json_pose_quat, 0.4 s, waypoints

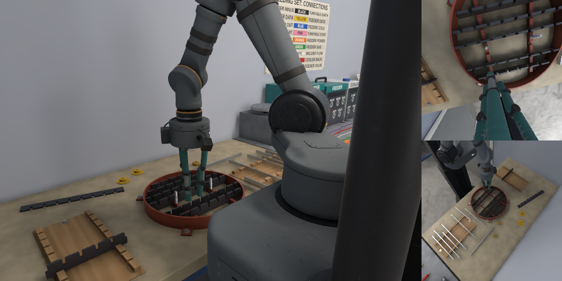R 420 -8 86, 0 0 -100, 50 -87 0, 29. Base. Camera -122 402 440, 72 -63 -30, -66 -75 -1
{"arm": {"position": [0.420, -0.008, 0.086], "rotation": [0.001, 0.966, 0.259, 0.001], "gripper": 0.029}, "base": [0.000, 0.000, 0.000]}

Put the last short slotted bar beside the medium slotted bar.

{"arm": {"position": [0.432, 0.153, 0.085], "rotation": [0.002, 0.966, 0.259, -0.001]}}
